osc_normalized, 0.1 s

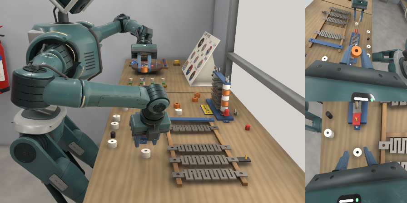R 341 -332 54, -12 49 -87, 97 25 0, 46. L 335 38 204, 0 -82 -58, -100 0 0, 28. Base. Camera 338 -1173 490, 3 94 -34, 100 -2 1

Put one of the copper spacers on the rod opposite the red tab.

[0.004, 0.003, -0.057, 0.000, 0.000, 0.000, 0.17, 0.000, 0.000, 0.000, 0.000, 0.000, 0.000, 1.00, 0.000, 0.000, 0.000]
